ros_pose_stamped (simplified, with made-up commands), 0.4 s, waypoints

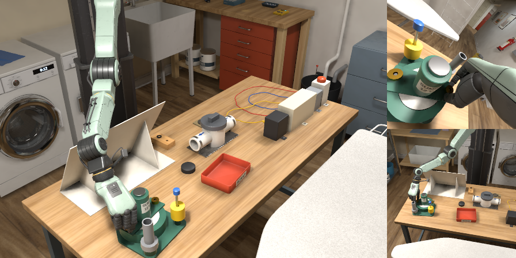R 726 -265 923, -4 -1 -100, 99 13 -4, 10, tips 20 36 149, 21 78 151, 9 53 84, -14 50 76. Base. Camera 1600 -531 1819, -73 43 -53, 51 86 -1
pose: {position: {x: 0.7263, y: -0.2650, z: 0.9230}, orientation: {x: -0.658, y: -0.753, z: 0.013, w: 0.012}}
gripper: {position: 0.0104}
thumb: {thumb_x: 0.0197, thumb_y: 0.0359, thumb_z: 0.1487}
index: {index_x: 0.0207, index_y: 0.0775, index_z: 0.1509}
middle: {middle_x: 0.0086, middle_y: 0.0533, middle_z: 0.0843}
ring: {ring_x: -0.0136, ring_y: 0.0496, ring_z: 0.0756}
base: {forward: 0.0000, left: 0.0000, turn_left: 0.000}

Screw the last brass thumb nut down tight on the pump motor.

pose: {position: {x: 0.7256, y: -0.2647, z: 0.9235}, orientation: {x: -0.658, y: -0.753, z: 0.014, w: 0.012}}
gripper: {position: 0.0127}
thumb: {thumb_x: 0.0063, thumb_y: 0.0355, thumb_z: 0.1487}
index: {index_x: 0.0325, index_y: 0.0769, index_z: 0.1509}
middle: {middle_x: 0.0086, middle_y: 0.0533, middle_z: 0.0844}
ring: {ring_x: -0.0136, ring_y: 0.0496, ring_z: 0.0757}
base: {forward: 0.0001, left: 0.0000, turn_left: 0.000}
